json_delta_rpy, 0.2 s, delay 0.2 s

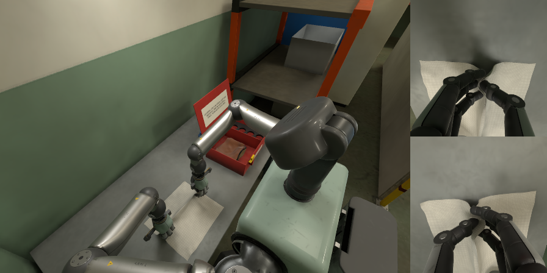R 448 -110 65, 0 1 -100, -100 3 0, 1, tips 0 -9 142, 23 -5 143, 0 10 146, -23 -4 145. L 456 150 64, -1 -1 -100, 100 -4 -1, 1, tips 0 11 143, 23 3 144, 0 -7 146, -23 4 144. Base. Camera 91 324 1016, 43 -59 -69, -81 -58 -1

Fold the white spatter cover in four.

{"right": {"position": {"x": 4.3, "y": -0.2, "z": 19.9}, "rotation": {"roll": -0.4, "pitch": -0.2, "yaw": 0.5}, "grip": 0.00}, "left": {"position": {"x": 1.0, "y": 0.5, "z": 20.7}, "grip": 0.00}}
